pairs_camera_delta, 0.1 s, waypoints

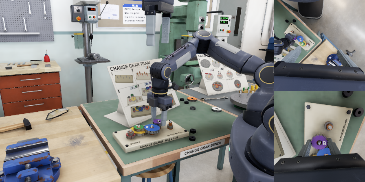R 95 131 923, -1 96 29, 62 23 -75, 50. L 60 -142 584, -1 96 29, -42 26 -87, 110. Base. Camera 449, 1 -96 -29

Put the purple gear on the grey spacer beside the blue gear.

R: position x=-1 y=+5 z=+3 rotation rx=+0.2 ry=+0.2 rz=+0.0 grip=-10 | L: position x=+1 y=-1 z=+1 rotation rx=+0.0 ry=+0.0 rz=+0.1 | base forward=+0 left=+0 turn_left=+0.0
